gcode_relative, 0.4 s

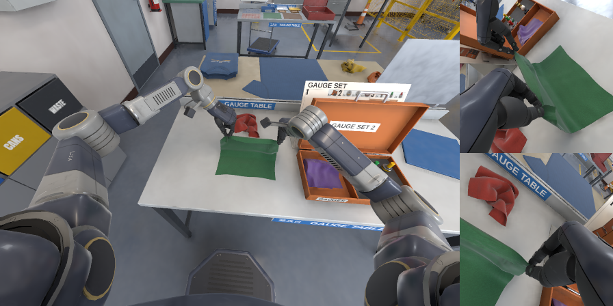R 563 -155 128, 5 0 -100, 100 -4 5, 0, tips 16 38 125, 17 51 126, 6 45 63, -10 43 56, -22 42 51. L 565 64 143, 6 0 -100, 12 99 1, 0, tips 15 -47 124, 15 -60 126, 6 -45 63, -10 -43 56, -22 -42 51. Base. Head 5 52. Camera 109 6 607, 61 5 -79, 9 -100 0

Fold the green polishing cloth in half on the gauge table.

T1 G91 G1 X21.6 Y-0.4 Z-21.2 A-0.2 B1.6 C0.1 S0.5
T2 G91 G1 X21.6 Y-0.8 Z-20.3 A-0.1 B1.2 C0.4 S0.0
